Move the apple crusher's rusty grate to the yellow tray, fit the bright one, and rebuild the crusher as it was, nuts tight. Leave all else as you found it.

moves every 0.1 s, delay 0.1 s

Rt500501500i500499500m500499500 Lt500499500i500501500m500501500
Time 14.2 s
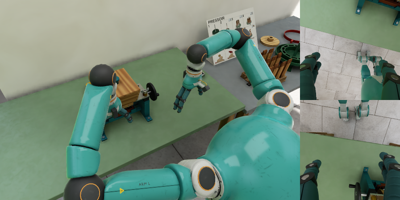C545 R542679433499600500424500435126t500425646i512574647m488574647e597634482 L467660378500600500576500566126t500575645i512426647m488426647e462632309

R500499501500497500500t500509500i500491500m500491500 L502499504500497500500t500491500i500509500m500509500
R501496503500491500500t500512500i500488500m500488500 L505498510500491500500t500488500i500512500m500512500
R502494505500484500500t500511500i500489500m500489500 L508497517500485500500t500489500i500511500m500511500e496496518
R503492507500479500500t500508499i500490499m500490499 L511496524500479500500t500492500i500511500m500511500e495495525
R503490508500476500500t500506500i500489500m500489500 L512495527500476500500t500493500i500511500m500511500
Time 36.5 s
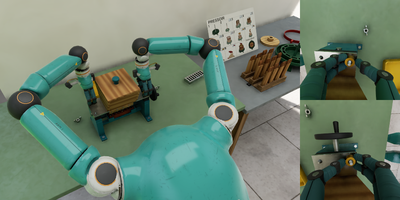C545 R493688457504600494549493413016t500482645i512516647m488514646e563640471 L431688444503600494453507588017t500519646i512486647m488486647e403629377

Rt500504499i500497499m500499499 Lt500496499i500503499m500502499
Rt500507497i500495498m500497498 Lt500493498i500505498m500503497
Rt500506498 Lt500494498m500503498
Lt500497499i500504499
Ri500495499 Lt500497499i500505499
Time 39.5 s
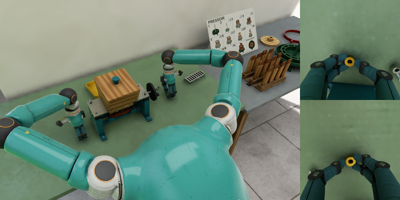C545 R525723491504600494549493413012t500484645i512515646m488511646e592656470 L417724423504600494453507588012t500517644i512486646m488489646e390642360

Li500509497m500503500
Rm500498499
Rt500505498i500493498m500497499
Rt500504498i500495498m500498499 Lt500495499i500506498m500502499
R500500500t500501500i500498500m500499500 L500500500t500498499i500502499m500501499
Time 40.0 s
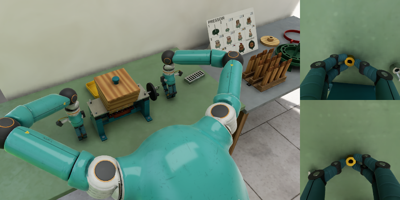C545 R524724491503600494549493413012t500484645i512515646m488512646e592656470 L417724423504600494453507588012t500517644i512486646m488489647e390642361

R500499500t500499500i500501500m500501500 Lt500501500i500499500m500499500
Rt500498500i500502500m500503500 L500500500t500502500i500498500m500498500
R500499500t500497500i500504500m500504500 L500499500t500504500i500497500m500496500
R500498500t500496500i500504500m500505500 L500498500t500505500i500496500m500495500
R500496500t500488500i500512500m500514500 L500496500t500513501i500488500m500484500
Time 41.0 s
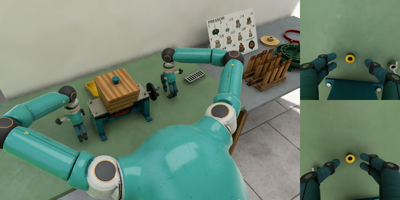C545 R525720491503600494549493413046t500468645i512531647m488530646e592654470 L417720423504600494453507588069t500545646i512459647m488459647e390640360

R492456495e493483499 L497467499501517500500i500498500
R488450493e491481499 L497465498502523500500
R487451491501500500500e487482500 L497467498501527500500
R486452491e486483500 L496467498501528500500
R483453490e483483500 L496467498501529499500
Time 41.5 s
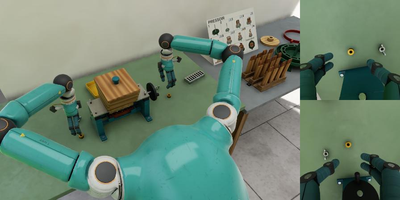C545 R520697488503600495549494413047t500467645i512532647m488531646e589646469 L416704423502600495485505599075t500547646i512455647m488454647e391636355

R476458485 L497468498501529499500
R470465481501500500500 L497468498501528500500
R465470478501500501500 L496468498501528500500
R463472476501500501500 L496467498501529500500
R463473476e465481495 L496467499501529500500e503491496
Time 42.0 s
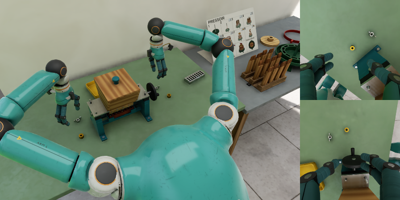C545 R506675479502600496549495413047t500467645i512532647m488531646e575638470 L414686421500600497538503592075t500547646i512455647m488454647e391632352

R463474476501500501500e466473490 L497468499501528499500e504491497
R463474476e465475487 L497468498501528499500e503493498
R462474476501500501500e462481487 L497469498502528500500e503494499
R461476475e461485486 L497475499501522500500
R461479475501500501500e460486484 L498483499501515500500
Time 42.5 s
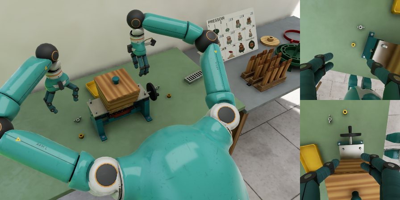C545 R485661466502600498549497413047t500467645i512532647m488531646e555626464 L412668420500600499580500560075t500547646i512455647m488454647e393628351

R460486474502500501500e460489482 L499492500500508500500
R460492474e461493481
R467497479e469496484 L500500500500500500500
R477500485
R489501493
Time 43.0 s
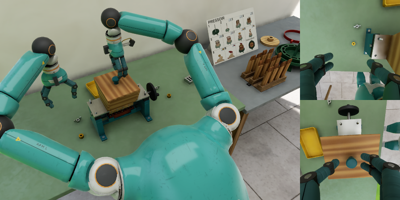C545 R464653452501600500549499413047t500467645i512532647m488531646e534621455 L412663420500600500588500547075t500547646i512455647m488454647e393627351

R497501498
hold
hold
R501513501501499501500t500504500i500496500m500496500 L499499500
R501525501t500505500i500495500
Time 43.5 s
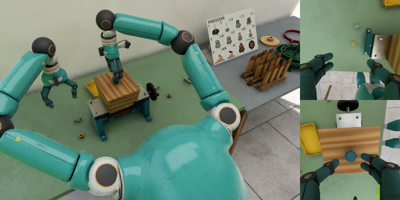C545 R461654450500600500549500413047t500467645i512532647m488531646e531621453 L412663420500600500588500548075t500547646i512455647m488454647e393627351

R500524501500500500500t500505500i500495500m500496500
R500515500t500505500i500495500m500496500
R500507500t500505500i500495500m500496500
R500502500t500505500i500495500m500496500
Rt500505500i500495500m500496500
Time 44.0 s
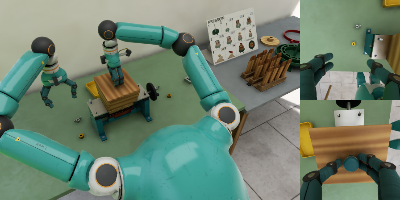C545 R462663450500600500549500413032t500475645i512524647m488525646e533625457 L411663420500600500588500548075t500547646i512455647m488454647e393627351

Rt500505500i500495500m500496500
Rt500505500i500495500m500496500
Rt500505500i500495500m500496500
Rt500505500i500495500m500496500
Rt500499500i500499500m500496500
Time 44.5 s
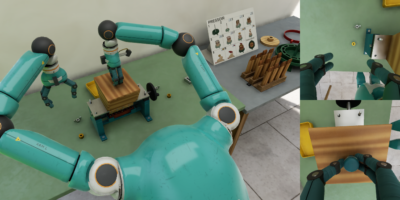C545 R462663450500600500549500413021t500481646i512518647m488520646e533626457 L412663420500600500588500548075t500547646i512455647m488454647e393627351

Rt500499500m500496501
Rm500496500
Rm500495500
Rm500494500
R500498500t500506498i500495499m500496499
R500497501t500514495i500489496m500492496
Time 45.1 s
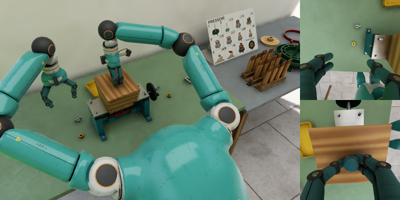C545 R462663450500600500549500413018t500481646i512518647m488514647e533626457 L412663420500600500588500548075t500547646i512455647m488454647e393627351

R500494500t500521491i500484494m500487494
R500491500m500486494
R500487500t500515494i500487495m500488495e499492494
R503485500t500515493i500485494m500486494 L502500501
R519485502t500518492i500483493m500484493 L509500504
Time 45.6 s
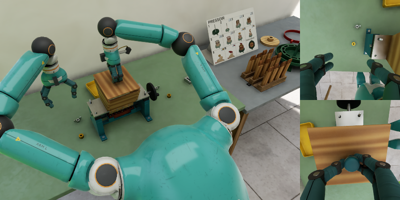C545 R462661451500600500549500413013t500485645i512516647m488513646e532624456 L412663420500600500588500548075t500547646i512455647m488454647e393627351

R537488505t500520490i500482492m500483492 L517500510
R548495508e545498515 L528500516
R551501508e550500514 L535500520
R552502507t500519491e551503512 L537500522
R552502507e551506509 L537500522
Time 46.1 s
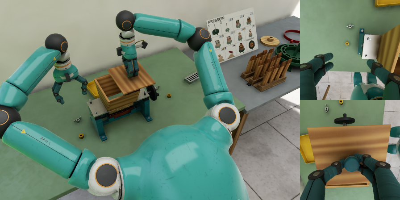C545 R481656453500600501549501413012t500485644i512516646m488513646e551622461 L423663427500600500588500547075t500547646i512455647m488454647e397625359

R552503507e550507505 L537500522
R552505507e550509502 L537499522
R551510507e551511499 L537499522
R548516507 L537500522
R547521507 L538500522
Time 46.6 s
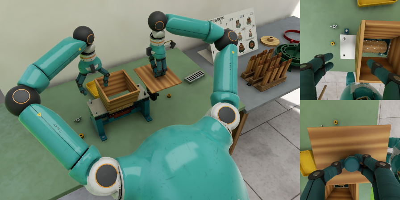C545 R510659457499600500549501413012t500485644i512516646m488513646e580626464 L443663439500600500588500548075t500547646i512455647m488454647e408621375

R546524507 L537501521
R546525506 L532508519e523498521
R545525506 L525516515
R540529505 L514519508
R535535505 L504519502
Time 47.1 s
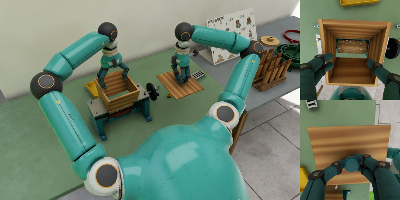C545 R533672461500600500549500413012t500485644i512516646m488513646e606637457 L461665449500600500588500547075t500547646i512455647m488454647e420620389

R524542503 L499515500
R514547502 L499510500
R509550501 L499507499
R507551501 L500504500
R506551500 L500501500
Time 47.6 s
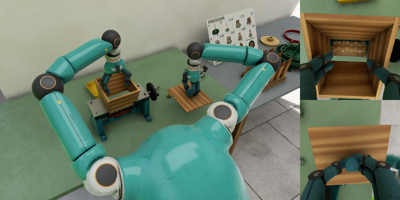C545 R547695463500600500549500413012t500485644i512516646m488513646e620644449 L463673450500600500588500548075t500547646i512455647m488454647e419623390

R505549500 L500500500
R503534500
R501518500
R500507500
R500503499
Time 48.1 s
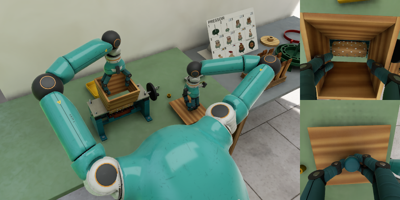C545 R550719463500600500549500413012t500485644i512516646m488513646e621647449 L463674450500600500588500548075t500547646i512455647m488454647e419623390

hold
R500500500
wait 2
R500501500
R500502500
hold
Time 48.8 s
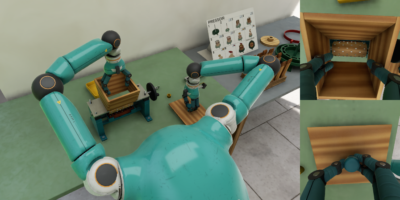C545 R549720463500600500549500413012t500485644i512515646m488513646e621647450 L463674450500600500588500548075t500547646i512455647m488454647e419623390

hold
Lt500511500i500490500m500490500
Lt500501502i500492501m500493501
Lt500500502i500493501m500494501
Lt500495503i500495501m500495501
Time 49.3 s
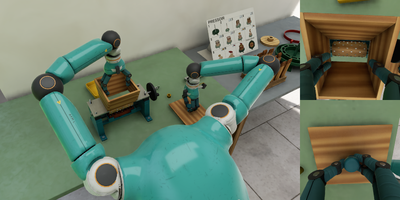C545 R549721463501600500549500413012t500485644i512515646m488513646e621647450 L463674450500600500588500548086t500551647i512448648m488449647e419623390

Lt500501502i500494500m500495501
Lt500505501i500493500m500495501
Lt500508500i500492499m500494500
Lt500509499i500491499m500492499
Lt500512498i500489498m500489498
Lt500515497i500487497m500487497
Lt500518496i500484496m500484496
hold
R500501500t500514494i500486494m500487494 Lt500510499i500490498m500490498
R500500500t500505498i500495498m500495498 L500498500t500513498i500486497m500487497
Rt500499500i500501500m500501500 L500496500t500517497i500483495m500483495
R500499500t500498500i500502500m500502500 L500492500t500522495i500483495m500483495
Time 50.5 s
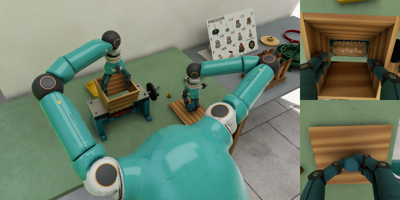C545 R549721463500600500549500413012t500484644i512515646m488513646e621647450 L463674450500600500588500547093t500551650i512441650m488442650e419623390

Rt500497500i500503500m500503500 L500487500t500522494i500483494m500483494
R500498500t500497500i500504500m500504500 L500482499
R500495500t500490500i500509500m500512500 L501479499
R500492500t500489500i500509500 L501473500
R500489500t500494500i500508500 L498471498
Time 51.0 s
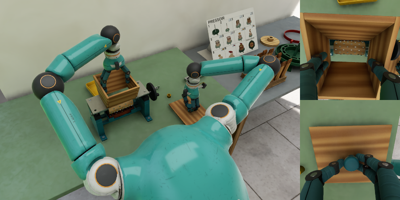C545 R549720463500600500549500413021t500480645i512520646m488517646e621647449 L463669450500600500588500547093t500551650i512440650m488442650e421621390

R501485499i500502500 L489478486
R499482499m500501500 L479487473e479493474
R491476500500505500500 L472495465e471496467
R484471501500512500500i500499500 L469501462e468501464
R479472501500516500500e482493515 L469504462e469506463
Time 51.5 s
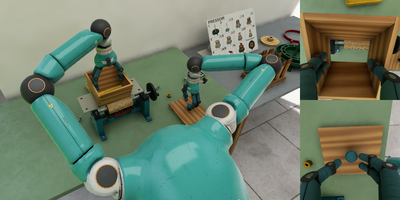C545 R548710463500600500546500411038t500472645i512527646m488527646e621646449 L455659440500600500588500547093t500552650i512440650m488442650e414617380

R476475501500517500500e478492516 L470504462e472507462
R475476501500518500500e476492517 L470503461e475508460
R476477501500518500500e476492516 L470503461e477510459
R476476501500518500500 L470503461e479511458
R475476500500519500500 L469503462e482513458
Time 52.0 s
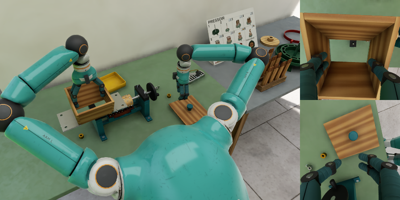C545 R535696464500600500516500401037t500472645i512527646m488527646e609642457 L438662419500600501588500547093t500552650i512440650m488442650e398622358

R475477500500519500500 L469504462e485515457
R476478501500518500500 L470504462e488516457
R476480501500518500500 L470504462e491517457
R475484501500518500500 L471508464e493519458
R475490501500518500500 L476520470e495521462
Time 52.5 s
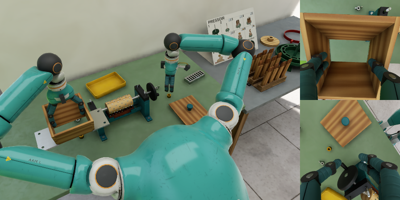C545 R522683464500600500480500402037t500472645i512527646m488527646e595636463 L420665398500600501588500547093t500552650i512440650m488442650e390631333

R476494501500518500500 L481532476e497521464
R476496501500518500500 L485539480
R476496501501518500500 L487541482
R476498501501518500500 L487542483
R476499501500518501500 L487542483500500499500
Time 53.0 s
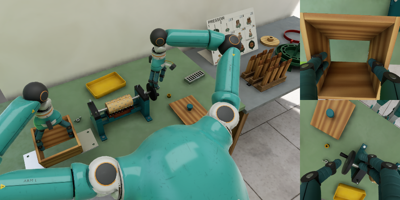C545 R508679464501600500448500415037t500472645i512527646m488527646e581633466 L410684384500600500588500548093t500551650i512440650m488442650e390642314

R476499501500518501500 L490542486
R476500501500518500500 L492540489
R476504501500518500500e476494499 L496528493
R477507501501518500500 L499515498
R482511500501514500500 L500506500
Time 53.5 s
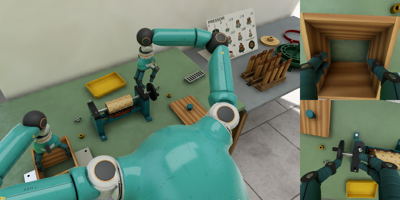C545 R496679465500600499424500435037t500472645i512527646m488527646e568630467 L404706377501600500588500548093t500551650i512440650m488442650e392647304

R487514500500509501500 L501502500
R494510500500505501500
hold
hold
hold
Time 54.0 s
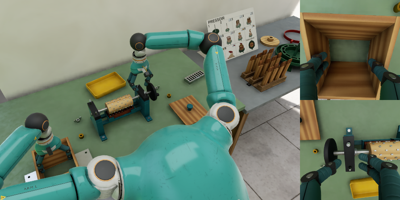C545 R488684465500600500413500451037t500472645i512527646m488527646e562631467 L404709377499600500588501548093t500551650i512440650m488442650e392647304

Lt500509496i500495496m500497497
Li500496497
hold
Lt500510497i500492498
Lt500509497m500494498
Lt500509497
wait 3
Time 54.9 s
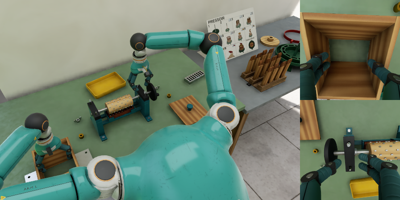C545 R488684465500600500413500451037t500472645i512527646m488527646e563631467 L404709377500600500588501548087t500549646i512444649m488446648e392647304

Lt500496499i500500497m500504498
L500499500t500492499i500504497m500508498
Li500505498m500509499
L499501500i500509499m500512500
L500499500t500497500i500511500m500513500
L500496500t500497500i500512500m500512500
L500491500t500495500i500512500m500512500
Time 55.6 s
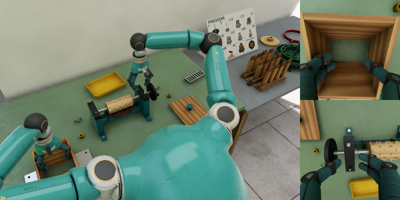C545 R488684465500600500413500451037t500472645i512527646m488527646e563631467 L404708377500600500588500548065t500541645i512455647m488462646e392647304

L500488500t500489500i500512500m500506500
L500483501t500489500i500512500m500505500
L501479503t500497500i500503500m500503500
L507477514t500488497i500510498m500513498
L514476527t500498500i500502500m500501500
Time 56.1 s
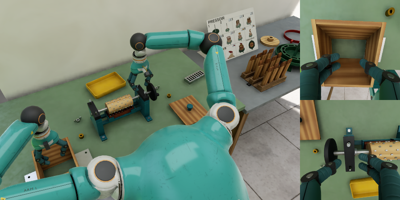C545 R488684465500600500413500451037t500472645i512527646m488527646e563631467 L404700378500600500588500548043t500530646i512469647m488471647e392646304

L519479536t500489497i500509498m500506498
L521482540t500502501i500500501m500497501e493482549
L522484541e498479549
R500500500 L522484541i500498501m500497501
L521486540
